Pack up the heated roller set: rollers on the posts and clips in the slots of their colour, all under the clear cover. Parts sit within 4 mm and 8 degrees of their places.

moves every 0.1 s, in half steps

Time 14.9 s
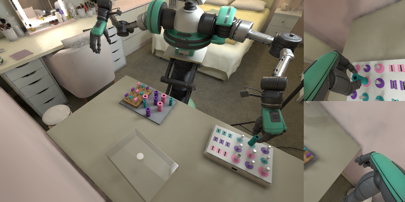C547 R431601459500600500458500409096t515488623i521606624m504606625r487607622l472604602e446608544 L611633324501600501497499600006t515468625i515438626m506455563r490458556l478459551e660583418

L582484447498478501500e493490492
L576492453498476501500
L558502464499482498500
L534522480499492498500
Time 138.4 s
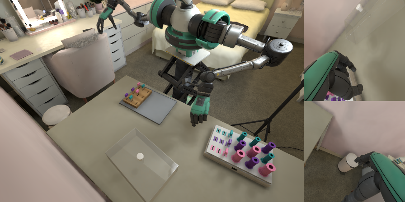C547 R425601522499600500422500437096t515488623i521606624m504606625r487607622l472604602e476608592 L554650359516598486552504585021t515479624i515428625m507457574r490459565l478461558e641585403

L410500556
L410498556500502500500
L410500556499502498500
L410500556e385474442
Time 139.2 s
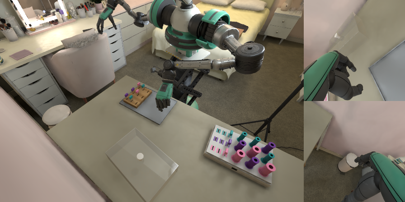C547 R425601522499600500422500437096t515488623i521606624m504606625r487607622l472604602e476608592 L517650382518597486554502584021t515479624i515428625m507457574r490459566l478461559e595578380

L408498556e381490500
L411500558500502500500e384498511
L411500558499502498500e392502517
L410498556e395504527
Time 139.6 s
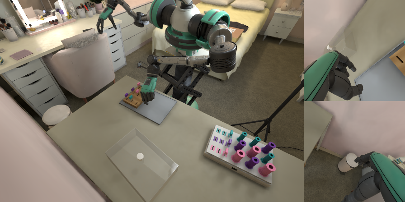C547 R424601522499600500422500437096t515488623i521606624m504606625r487607622l472604602e476608592 L495650396519597486555501584021t515479624i515428625m507457574r490459566l478461559e570577382

L410500556500502500500e400508536
L410498556502504499500e408508542
L414502555e414510546
L422506552e422514548
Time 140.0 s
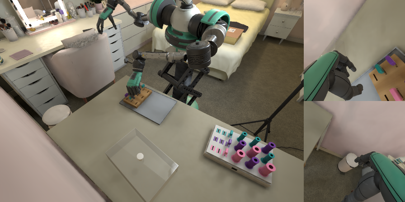C547 R425601522499600500422500437096t515488623i521606624m504606625r487607622l472604602e476608592 L475650408520597487556500583021t515479624i515428625m507457574r490459566l478461559e549578391

L442516536
L468526520
L490520507
L498506501
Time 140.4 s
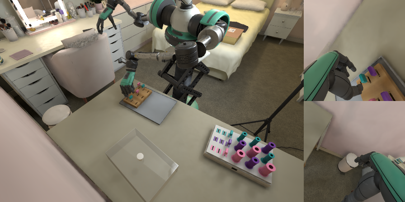C547 R424601522500600500422500437096t515488623i521606624m504606625r487607622l472604602e476608592 L467654414520597487556500583021t515479624i515428625m507457574r490459566l478461559e541582397

hold
hold
L499512498
L499526496
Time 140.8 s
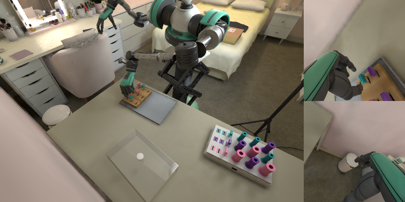C547 R425601522499600500422500437096t515488623i521606624m504606625r487607622l472604602e476608592 L466654414520597486556500583021t515479624i515428625m507457574r490459566l478461559e541583397

L501530498
L502524499
L502514499
L500504500500502500500
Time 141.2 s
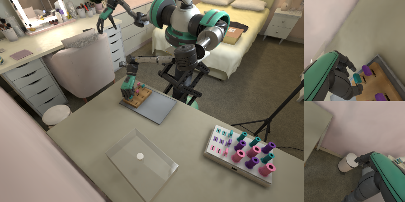C547 R424601522499600500422500437096t515488623i521606624m504606625r487607622l472604602e476608592 L467660413520597487556500583021t515479624i515428625m507457574r490459566l478461559e540586398

hold
hold
Lt500498500i499502500
Lt500495500i499504500
Li500504500
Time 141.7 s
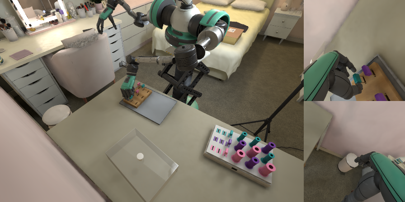C547 R424601522499600500422500437096t515488623i521606624m504606625r487607622l472604602e476608592 L466661413520597486557500582017t515476624i515430625m507457574r490459566l478461559e540585398

Lt500496500i500505500
Lt500497500i500505500
Lt500497500i500505500
Lt500497500i501505500
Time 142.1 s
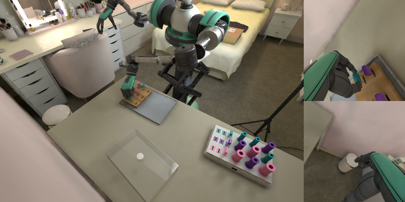C547 R425601522499600500422500437096t515488623i521606624m504606625r487607622l472604602e476608592 L466661413520597486557500582012t515473624i515435626m507457574r490459566l478461559e540585398

Lt500499499i500503499
Lt501493498i501507498m500500498r500500498l501500499
Lt501487497i502512496m500500497r500500497l501500497
L500496500t501486496i502513496m500500497
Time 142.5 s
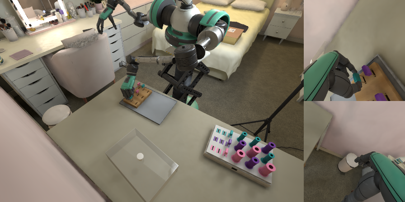C547 R424601522499600500422500437096t515488623i521606624m504606625r487607622l472604602e476608592 L466661413520597486557500582010t515472624i515437625m507456572r490459564l479461558e540585398

L500478500t501486496m500500497r500500497l501500497
L504456499i502513496m500500497r500500497l501499498e505474494
L516450489t501487497m500500497l501499498e516466485
L532454474m500500497r500500497l500500498
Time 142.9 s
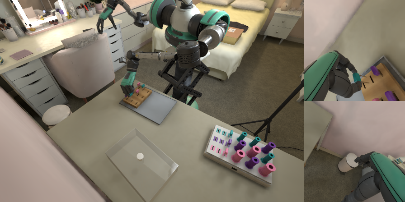C547 R424601522500600500422500437096t515488623i521606624m504606625r487607622l472604602e476608592 L469652412520597486557500582010t515471624i516437625m507456569r490459561l479460555e542581396

L555470454500498500500
L574484441m500500497r500500497l500500498
L583492436e589486455
L585494435500498500500m500500497r500499498l500499498e596486459
